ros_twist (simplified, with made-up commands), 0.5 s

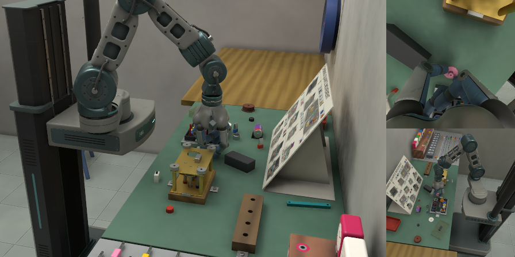R 401 -27 19, -1 5 -100, -87 50 3, 21, tips 0 -20 157, -23 0 98, 0 20 157, -21 0 124. Base. Camera 650 -1205 617, -23 89 -40, 97 26 2

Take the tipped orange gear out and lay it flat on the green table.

twist: {linear: {x: -0.026, y: 0.028, z: 0.075}, angular: {x: 0.06, y: 0.22, z: -0.57}}
gripper: {position: 0.021}
thumb: {thumb_x: 0.000, thumb_y: 0.000, thumb_z: 0.000}
index: {index_x: 0.000, index_y: 0.000, index_z: 0.000}
middle: {middle_x: 0.000, middle_y: 0.000, middle_z: 0.000}
ring: {ring_x: 0.000, ring_y: 0.000, ring_z: 0.000}
cmd_vel: {linear: {x: 0.000, y: 0.000}, angular: {z: 0.000}}
